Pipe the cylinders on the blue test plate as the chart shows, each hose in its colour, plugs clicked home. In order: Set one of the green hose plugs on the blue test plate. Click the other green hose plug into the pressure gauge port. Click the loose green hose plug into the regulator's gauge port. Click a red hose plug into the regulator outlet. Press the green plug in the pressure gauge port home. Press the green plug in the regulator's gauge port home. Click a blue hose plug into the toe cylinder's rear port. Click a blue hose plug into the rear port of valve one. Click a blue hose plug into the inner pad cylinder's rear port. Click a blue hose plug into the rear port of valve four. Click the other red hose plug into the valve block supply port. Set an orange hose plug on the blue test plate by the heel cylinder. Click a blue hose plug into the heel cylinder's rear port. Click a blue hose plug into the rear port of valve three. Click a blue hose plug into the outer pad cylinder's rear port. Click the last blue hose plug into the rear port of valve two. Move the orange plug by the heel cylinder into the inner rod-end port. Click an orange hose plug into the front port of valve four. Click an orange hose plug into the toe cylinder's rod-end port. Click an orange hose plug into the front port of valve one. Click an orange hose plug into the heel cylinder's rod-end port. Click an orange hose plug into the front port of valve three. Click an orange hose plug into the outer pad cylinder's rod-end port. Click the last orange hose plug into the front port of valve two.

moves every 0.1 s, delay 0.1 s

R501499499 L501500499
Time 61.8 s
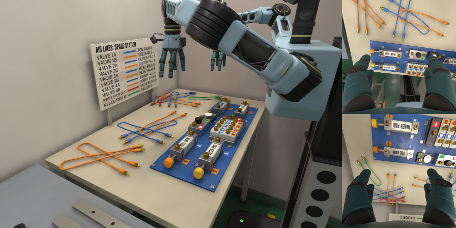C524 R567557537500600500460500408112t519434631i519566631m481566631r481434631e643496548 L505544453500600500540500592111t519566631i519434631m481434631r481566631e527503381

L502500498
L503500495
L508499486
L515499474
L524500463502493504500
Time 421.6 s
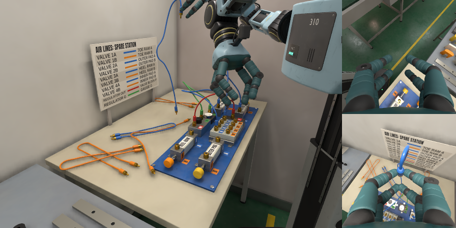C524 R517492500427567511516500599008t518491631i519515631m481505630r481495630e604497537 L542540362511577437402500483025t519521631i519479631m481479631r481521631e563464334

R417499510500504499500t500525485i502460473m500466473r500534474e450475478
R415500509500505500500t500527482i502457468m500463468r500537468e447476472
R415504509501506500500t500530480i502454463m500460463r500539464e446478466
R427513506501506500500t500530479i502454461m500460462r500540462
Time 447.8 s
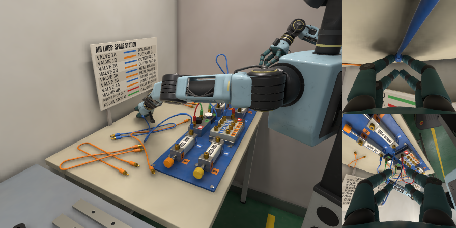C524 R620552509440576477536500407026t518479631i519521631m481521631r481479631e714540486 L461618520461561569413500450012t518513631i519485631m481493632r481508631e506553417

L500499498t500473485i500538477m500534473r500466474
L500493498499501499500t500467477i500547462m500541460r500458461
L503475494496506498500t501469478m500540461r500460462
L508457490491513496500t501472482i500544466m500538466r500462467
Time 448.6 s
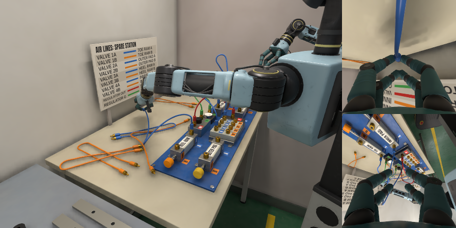C524 R620552509440576477536500407026t518479631i519521631m481521631r481479631e715540486 L464603516476573564405497468007t519509630i519486631m481496630r481505630e501544411

L536448481471547497500
L537450480471548501500
L539451477473548505500
L539451475476549508500
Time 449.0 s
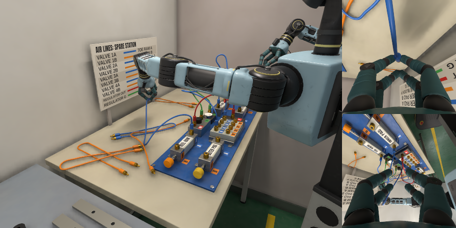C524 R620552509440576477536500407026t518479631i519521631m481521631r481479631e714540486 L475587510506591541402498519006t519509629i519486631m481496630r481505630e507537419

L540452471482550509500
L540452468487551508500
L541454464493552506500
L543457461496553503500
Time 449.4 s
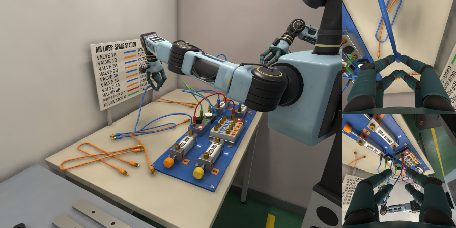C524 R620553509440576476536500407026t518479631i519521631m481521631r481479631e714540486 L488572502511598514427499568006t519509629i519486631m481496630r481505630e513528425

L548463460498554501500e484478468
L553468459499553500500
L558476459499552500500
L562483458499551500500t499471481i501546461
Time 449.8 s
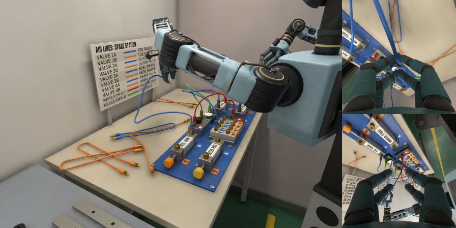C524 R620552509440576476536500407026t518479631i519521631m481521631r481479631e714540486 L503559490513599504478499598006t519509629i519486631m481496630r481505630e507520413

L566491458499549503500
L570496458501545508500
L576500459504534514500
L583501459507521518500e505481492
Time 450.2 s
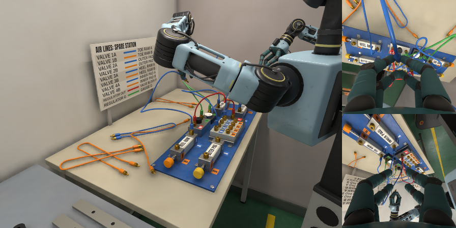C524 R620552509440576476536500407026t518479631i519521631m481521631r481479631e714540486 L524555477509600498533499594006t518509629i519486631m481496630r481505630e503518405

L588503459510510521500e515473503
L590504460512504522500e527465516
L591505463513502523500e544458530
L589508468514501524500
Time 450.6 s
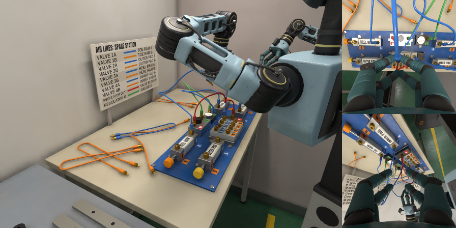C524 R620552509440576476536500407026t518479631i519521631m481521631r481479631e714540486 L551556465485599508550500587006t518509629i519486631m481496630r481505630e507510405

L575525483514500523500
L558546498514500522500t501472482i501546460
L535569507512500519500
L515583510510501516500
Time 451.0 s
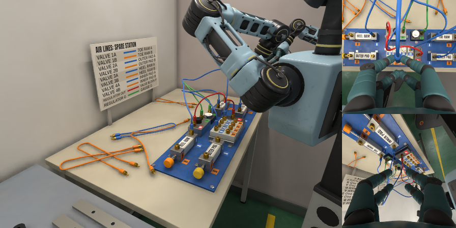C524 R621552509440576476536500407026t518479631i519521631m481521631r481479631e714540486 L577562459459588523550501587006t518509629i519486631m481496630r481505630e529498419

L489582516507501510500
L468572522e509523521
L458549525
L459527522
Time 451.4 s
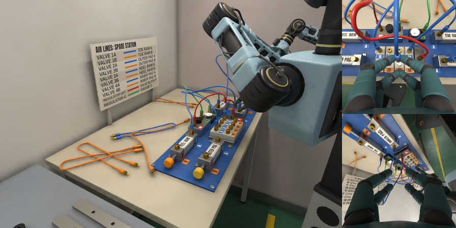C524 R620553509440576477536500407026t518479631i519521631m481521631r481479631e714540486 L576588465446579530550501587006t519509629i519486631m481496630r481505630e543503432

L470510515
L482503509
L491500504
Lt499476486i501543467m500536470r500464470
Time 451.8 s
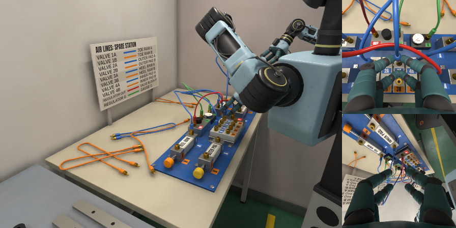C524 R620552509440576477536500407026t518479631i519521631m481521631r481479631e714540486 L565595471447579530550500586006t519509630i519486631m481496630r481505630e538505432

Lt499481491i501537475m500530478r500470478
Lt499487495i501530483m500523486r500477486
Lt500488495i501527485m500520488r500480488
Lt500486494i501526485
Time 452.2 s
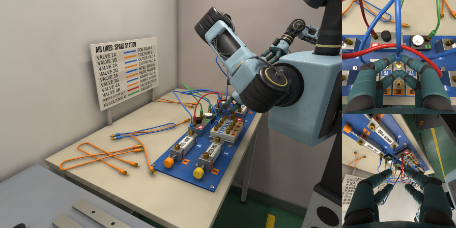C524 R620553509440576477536500407026t518479631i519521631m481521631r481479631e714540486 L564595472447579531551500586007t518510631i519487631m481496630r481505630e537505431

Li501526486m500521487
Li501526486
Li501526486
L499500498i501526486
